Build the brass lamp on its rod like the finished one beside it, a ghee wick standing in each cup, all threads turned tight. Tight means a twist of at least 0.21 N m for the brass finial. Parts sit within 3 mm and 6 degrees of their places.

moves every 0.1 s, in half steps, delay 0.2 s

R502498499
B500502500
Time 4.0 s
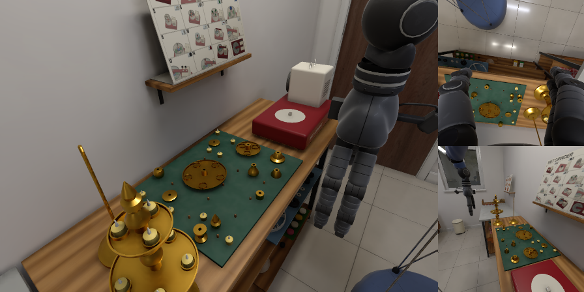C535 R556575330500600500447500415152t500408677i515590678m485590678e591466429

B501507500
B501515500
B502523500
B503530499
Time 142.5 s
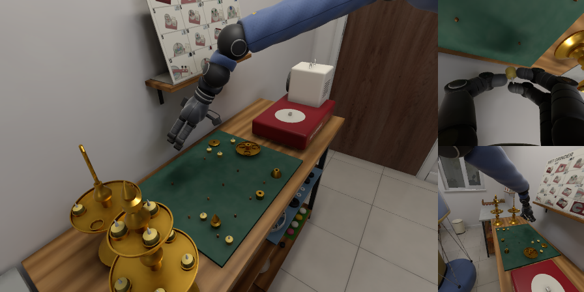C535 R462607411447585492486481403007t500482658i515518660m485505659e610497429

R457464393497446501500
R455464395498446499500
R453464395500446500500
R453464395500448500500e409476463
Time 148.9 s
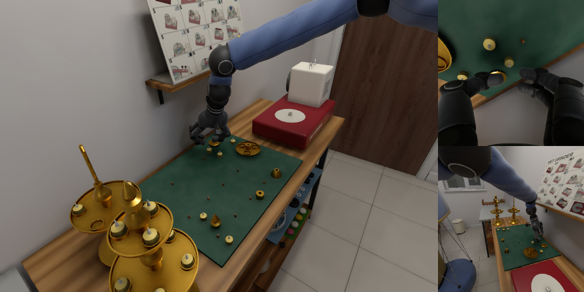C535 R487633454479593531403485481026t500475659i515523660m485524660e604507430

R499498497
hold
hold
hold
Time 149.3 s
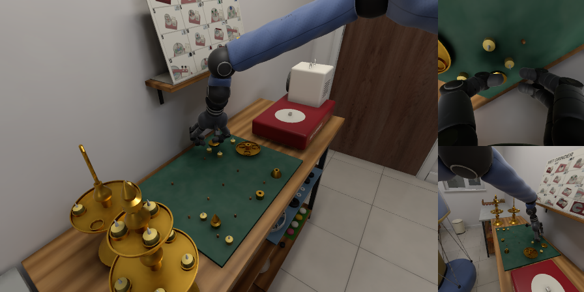C535 R487634454480593531403485481026t500475659i515523660m485524660e603508429

R500510500502500501500
R500524500
R500532500
R498530499
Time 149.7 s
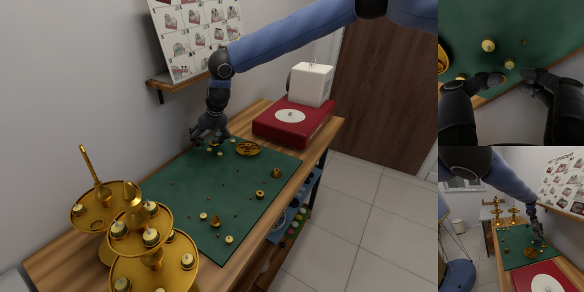C535 R487636454480593531403485481026t500475659i515523660m485524660e602508429

R499522497
R501514496
R502504497
R501498498
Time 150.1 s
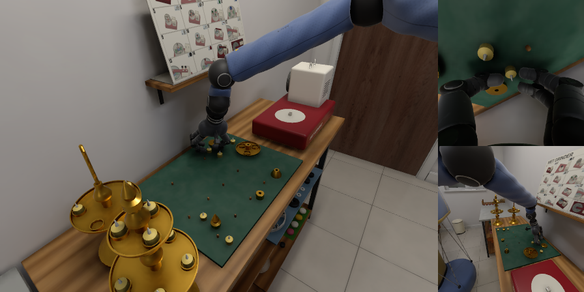C535 R487643455480593531403485481026t500475659i515523660m485524660e601512429

hold
hold
Rt500505500i500496500m500496500
Rt500506500i500495500m500495500
Ri500495500m500495500
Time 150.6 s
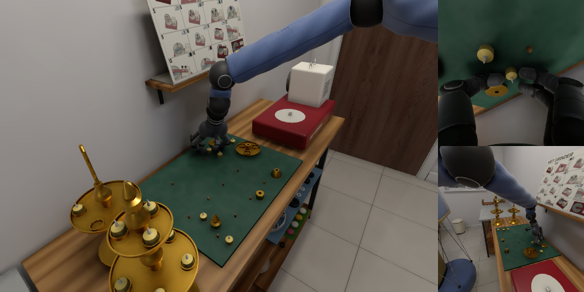C535 R487643455480593531403485481026t500475659i515523660m485524660e601513429

Rt500503500i500495500m500495500
Rt500502500i500498500m500495500
Rt500497500i500501500m500495500
Ri500501500m500495500
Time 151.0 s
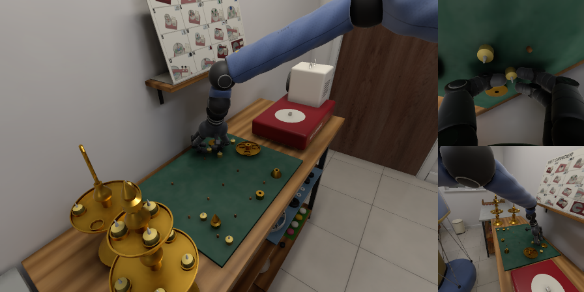C535 R487643455480593531403485481014t500481659i515518661m485517660e601513429

Rm500495500
Rm500495500
Rm500495500
Rt500502500i500499500m500500499
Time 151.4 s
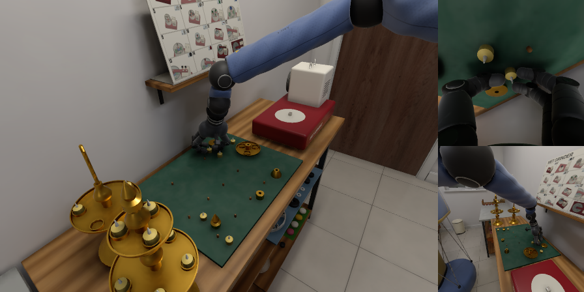C535 R487643455480593531403485481015t500478659i515519660m485511660e601513429

Rt500504499i500497499m500500499
Rt500505500i500496500m500498501
Rt500506500i500495500m500497501
Rt500501499i500499499m500500499
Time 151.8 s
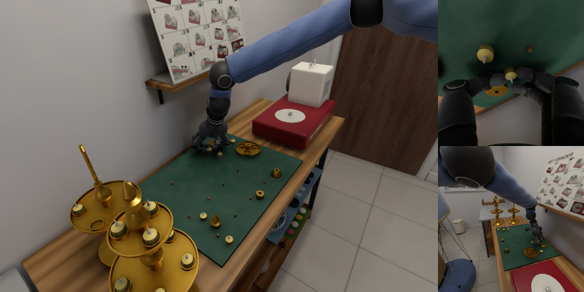C535 R487643455480593531403485481011t500481659i515518660m485509660e601513429

Rt500502498i500497498m500500499
hold
Rt500504499i500495498m500498500
Rt500504499
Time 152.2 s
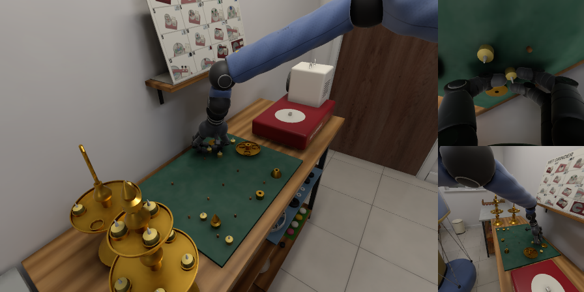C535 R487643455480593531403485481009t500481658i515518660m485508659e601513429

R501492496e494498498
R501488496
R501482498
R501478498
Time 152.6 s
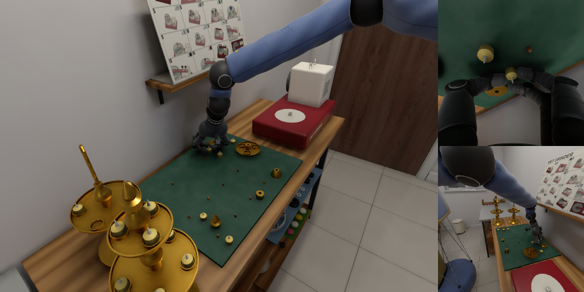C535 R486642454480593531403485481008t500482659i515518661m485506659e601512429

R501456496
R497434486e506472499
R487428455e492464494
R478438425
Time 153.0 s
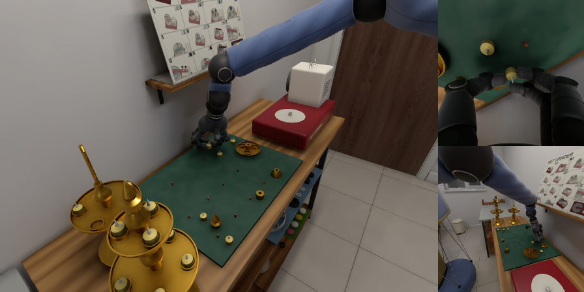C535 R487636454479593531403485481008t500482659i515518661m485506659e602510429

R473448409
R470454405e457476485
R470454405
R471454403
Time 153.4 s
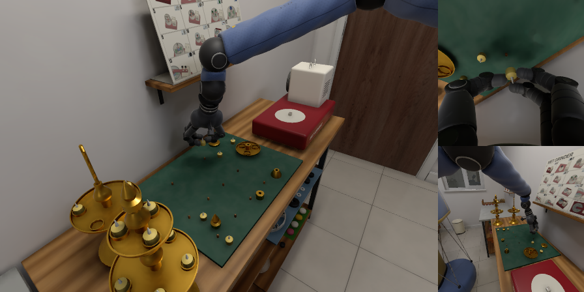C535 R482623438479593532403485481008t500482659i515518661m485506659e599503428

R473456402
R471454403e446472476
R471454403
R471454403
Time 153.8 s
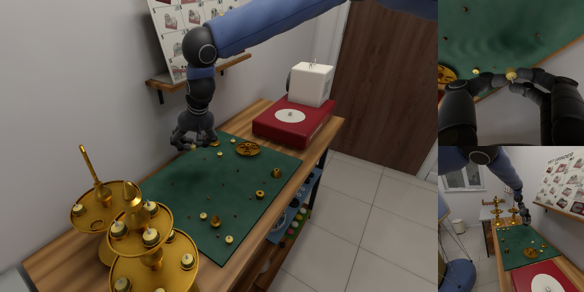C535 R475614418479592532403485481008t500482659i515518661m485506659e590497424

R471454403e445474470
R470454405e439450458
R471454403e436436449
R471452403e438444448
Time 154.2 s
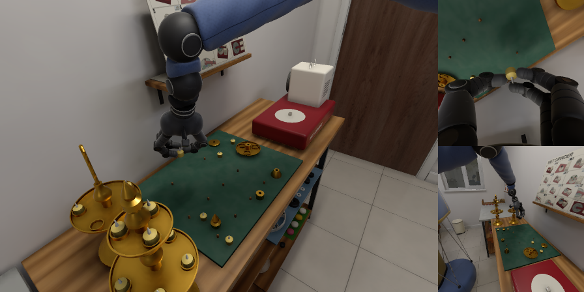C535 R469604397479592532403484481008t500482659i515518661m485506659e578490418

R471454403e438438441
R473456404e441442438
R473454404e446458444
R471454403e446454437
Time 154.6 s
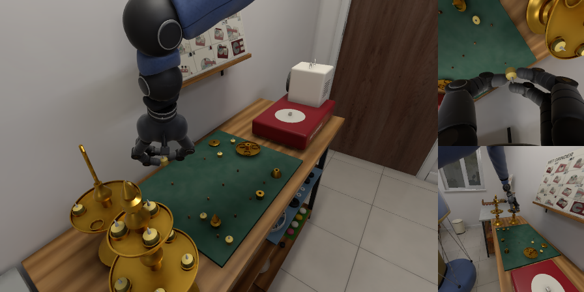C535 R461593374479592532403485481008t500482659i515518661m485506659e560471402

R470454405e447442428
R471454403e451448426
R473454402e455440416
R470458405e457448418
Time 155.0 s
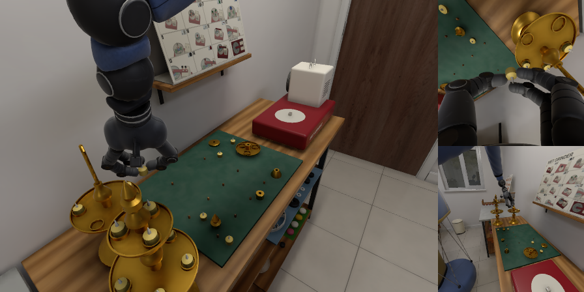C535 R456585356479592532403485481008t500482659i515518661m485506659e552462390

R461470411e450478427
R451494419e442508439
R442532451e439536454
R436564483e443558471
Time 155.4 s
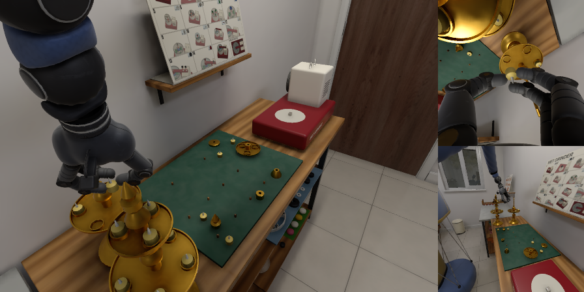C535 R448578335479593532403485481008t500482659i515518661m485506659e541451372

R445576506e453564487
R458568515e465558495
R478548519
R494532515
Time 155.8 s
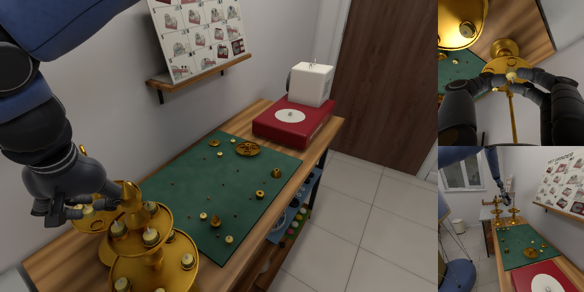C535 R434594333480593532403486482008t500482659i515518661m485506659e527463364

R501518513
R501508506
R499502502
hold
